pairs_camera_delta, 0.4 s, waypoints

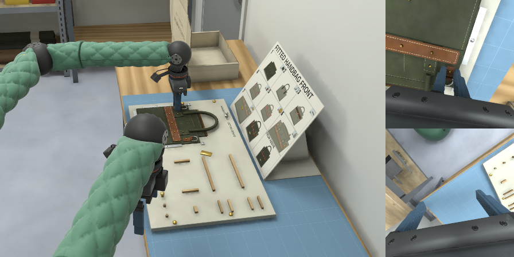R -104 182 1208, -4 81 58, 18 -56 81, 110. L -57 -84 1951, -4 81 58, -20 -58 79, 17. Base. Camera 1101, 4 -81 -58

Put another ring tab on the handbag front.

R: position x=+0 y=+0 z=+0 rotation rx=-0.1 ry=+0.0 rz=+0.0 | L: position x=+0 y=+2 z=+1 grip=+15
